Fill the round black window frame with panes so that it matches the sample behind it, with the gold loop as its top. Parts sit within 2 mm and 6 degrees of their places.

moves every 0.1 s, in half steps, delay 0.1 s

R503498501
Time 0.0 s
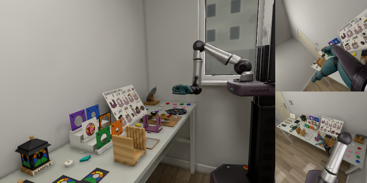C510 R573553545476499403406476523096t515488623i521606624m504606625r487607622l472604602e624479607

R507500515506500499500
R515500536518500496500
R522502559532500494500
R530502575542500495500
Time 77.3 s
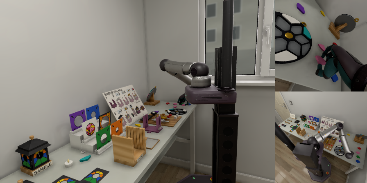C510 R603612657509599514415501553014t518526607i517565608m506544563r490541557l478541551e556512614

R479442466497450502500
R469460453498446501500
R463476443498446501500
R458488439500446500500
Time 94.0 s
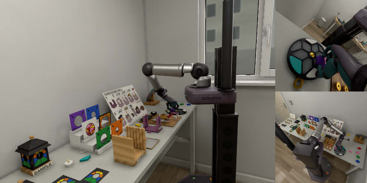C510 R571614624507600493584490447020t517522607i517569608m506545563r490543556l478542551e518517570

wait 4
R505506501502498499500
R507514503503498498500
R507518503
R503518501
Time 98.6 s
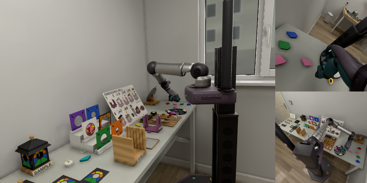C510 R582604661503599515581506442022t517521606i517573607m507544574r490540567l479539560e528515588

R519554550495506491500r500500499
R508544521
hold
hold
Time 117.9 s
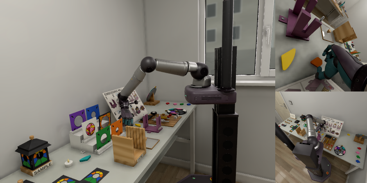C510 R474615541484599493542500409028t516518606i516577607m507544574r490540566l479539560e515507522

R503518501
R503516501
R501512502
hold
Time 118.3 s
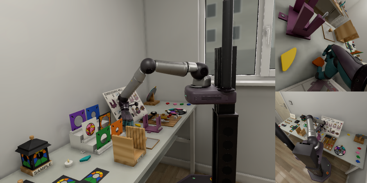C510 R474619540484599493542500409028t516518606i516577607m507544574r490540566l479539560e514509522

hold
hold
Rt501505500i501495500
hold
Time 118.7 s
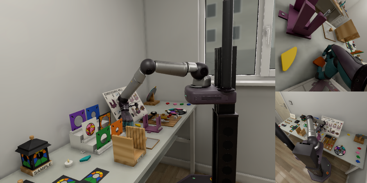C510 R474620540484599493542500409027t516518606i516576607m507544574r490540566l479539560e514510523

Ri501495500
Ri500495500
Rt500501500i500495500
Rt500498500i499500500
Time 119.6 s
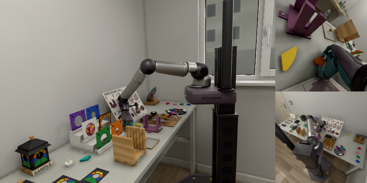C510 R474620540484598493542500409019t517522606i517569607m507544572r490540564l479539558e514510523

R503500501i501494498m500500497r500500497l500500498
Rt500505499i501493498m500500497r500500497l500501498
Rt500505498m500500497l501501498
Rm500500497r500501497l501501498
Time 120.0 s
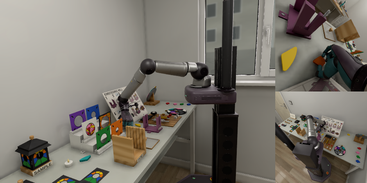C510 R474620541484598493542500409019t517522607i517569608m507544568r490540560l479539555e514510523

R503490501
R504472502m500500497r500501498l500501498
R506446510500502504500e508464490
R511418526499504510500e515438493
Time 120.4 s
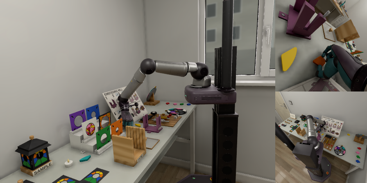C510 R474619540484599493542500409019t517523607i517569608m507544565r490541558l479541552e514509522

R521404550498508515500m500501499r500501499l499501499e518424503
R532404579498510520500
R542420603499510522500
R549442622499510522500r499501499
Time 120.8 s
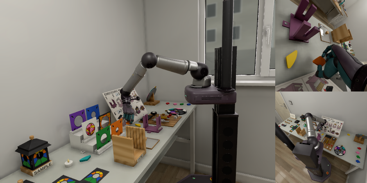C510 R476606546478597493539503408019t517523607i517569608m507545563r490542557l478542551e517499522

R553462632502510522500
R557480639504510521500
R560490639506510522500
R566498638508510521500
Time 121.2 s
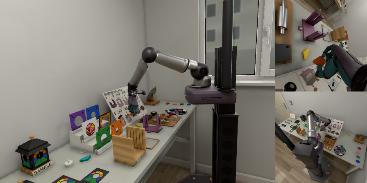C510 R483598565466594495533507406019t517523607i517569608m507545563r490542556l478542551e518492532

R572500637510510520500
R579500632513510520500
R586500625514510519500e506504576
R594500619516512518500
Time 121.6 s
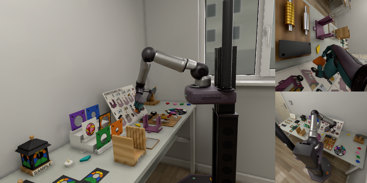C510 R492598586456590501527515405019t517523607i517569608m507545563r490542556l478542551e518491545

R601500612517512516500
R607500606513512511500
R613500600512512504500
R620500593510510501500
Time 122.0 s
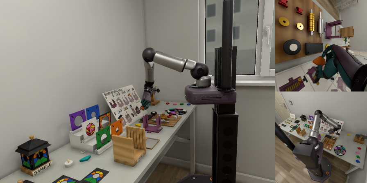C510 R506598605448585511519524405019t517523607i517569608m507545563r490542556l478542551e520491556

R626500583508510498500
R632498574503510493500
R636498565498512489500e524524577
R640498557493512485500e526530580
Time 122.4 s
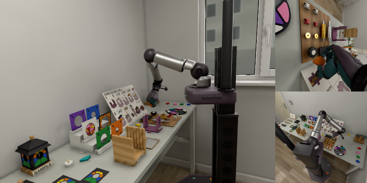C510 R525598618449584518514528405019t517523607i517569608m507545563r490542556l477542551e523493568

R643498551491512485500e531530582
R645496542486510485500e538528585
R647498534484510486500e543532586
R647500530483510487500e549534587
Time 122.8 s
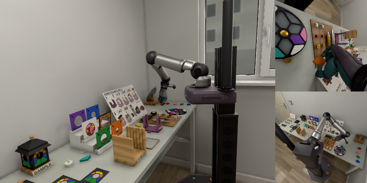C510 R546598627456588517510523403019t517523607i517569608m507545563r490542556l477542551e527497581

R648506524481512488500e555542590
R647516522479512489500
R641534519478510490500
R628556518474510492500
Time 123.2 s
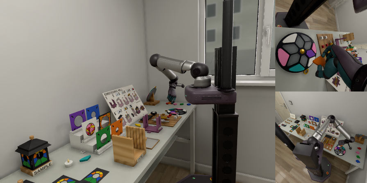C510 R569599631463592510506513401019t517523607i517569608m507545563r490542556l477542551e536502595

R602570513472510496500
R567574510470510497500
R538560505474510500500
R517538501
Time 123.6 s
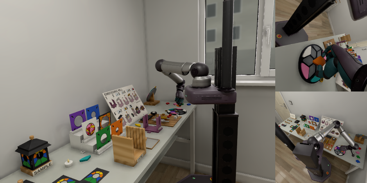C510 R586608634466594499501499400019t517523607i517569608m507545563r490542556l478542551e548514608

hold
hold
hold
hold
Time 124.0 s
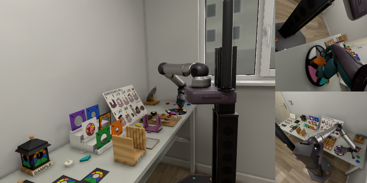C510 R588613634466594493498491400019t517523607i517569608m507545563r490542556l477542551e552519612

hold
hold
R501498497
R500498496
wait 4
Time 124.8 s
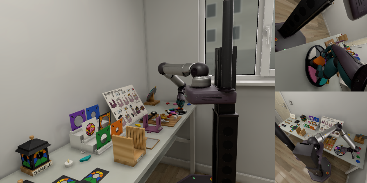C510 R588613633466594493498491400019t517523607i517569608m507545563r490542556l477542551e552519612

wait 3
R497500499500498496500
R493502500499496491500
R493508500
R496514498501496495500
R501516497
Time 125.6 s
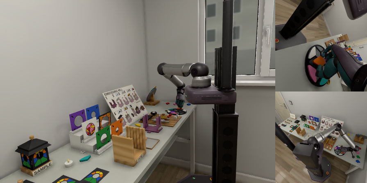C510 R587614634469595492499491400019t517523607i517569608m507545563r490542556l478542551e550520611

R502516499
R504510500
R508506502
R511502503501500497500
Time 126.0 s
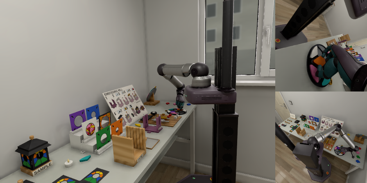C510 R587616634470595492500491400019t517523607i517569608m507545563r490542556l477542551e550521611

R511500503502500496500
R507502500511500491500
R502504496520500487500
R500506496525500483500
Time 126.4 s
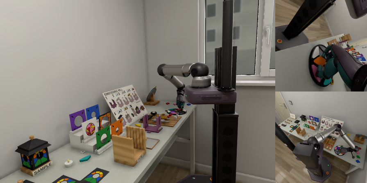C510 R589617634472596494500494400019t517523607i517569608m507545563r490542556l478542551e550522611

R499504494522502482500
R500502496515502486500
Rt500503499i501494497
R501500497t500501500i500498499
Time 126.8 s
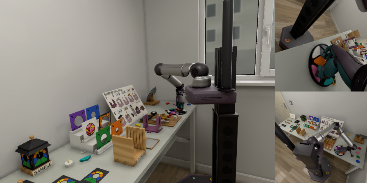C510 R589618634481598505499505400019t517523607i517569608m507545563r490542556l477542551e544520606

Rt500499500i500501500
Rt500497500i500504500
Rt499494500i499506500
Rt499495500i499507500m500499505r500500503l501498503
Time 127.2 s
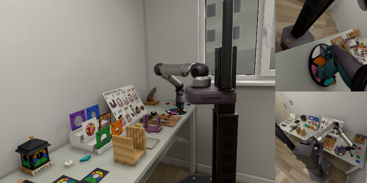C510 R589618634481598506499506400023t517521607i517572608m507545563r490542556l477542551e543520605

Ri499504500m500499506r500499504l501497504
Rm500500506r500498507l501499503
Rm500500506r500500504l500500502
Rm500500505r500500504l500500502
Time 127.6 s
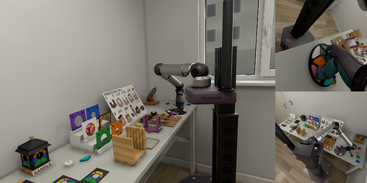C510 R589618634481598506499506400029t516517607i516577608m507544569r490541562l478540555e543520605

Rm500499504
Rr500500502l501500502
Rr500500502
Rl501500502
Rr500499501
R502496499
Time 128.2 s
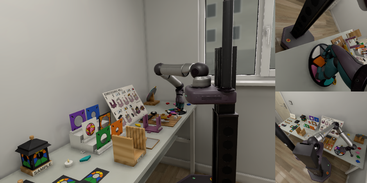C510 R589618634481598506499506400028t516517607i516577608m507543574r490541566l479540558e543520605

R502482499l500500501
R502464499
R500448500507510500500
R500440500513524502500
R499438503518536503500e494442487
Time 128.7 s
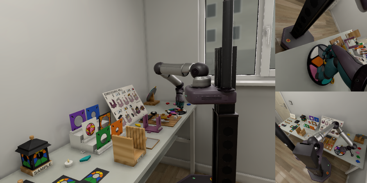C510 R589614634481598506498506400028t516517607i516577608m507543574r490540566l478540559e543517605

R498438508520544506500e502444492
R495444519520548509500
R494452529520550509500
R492466540518550510500
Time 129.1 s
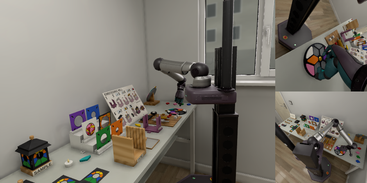C510 R588605636482596520478515404028t516517607i516577608m507543574r490540566l478540559e542509603

R490480548519550512500
R488492554518548515500
R488498557517548516500
R489500558517548516500
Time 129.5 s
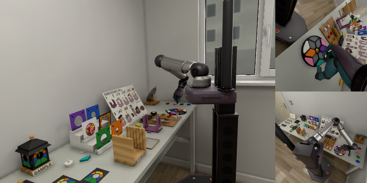C510 R587601644484593533452522415028t516517607i516577608m507543574r490540566l478540559e546503604

R489500558516548518500
R489498558516548518500
R489498558515548521500
R489498558515546521500
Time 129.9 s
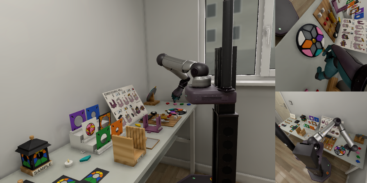C510 R585601653486588545431523432028t516517607i516577608m507543574r490540566l478540559e550501607

R489500558515546521500
R489500558512546523500
R489498558507546524500
R487498559503546524500
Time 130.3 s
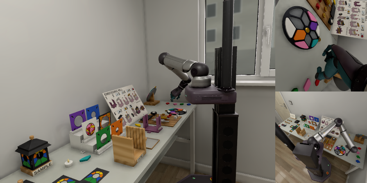C510 R583601663488583554414519453028t516517607i516577608m507543574r490540566l478540559e554499609

R487498559500544523500
R487498559497544523500
R486498562495544522500
R486496562491546520500
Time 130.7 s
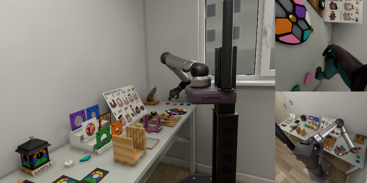C510 R581601673492582557404508475028t516517607i516577608m507543574r490540566l478540559e558499612

R486496562485546518500
R486496562483546518500
R488496564482546516500
R486496565482548516500
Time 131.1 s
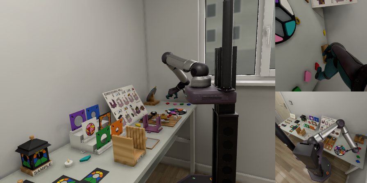C510 R579601682497585553400497498028t516517607i516577608m507543574r490540566l478540559e561498613

R486496565481548514500e500512504
R488496564481548514500e499510503
R488496564480548513500
R488496564481548511500
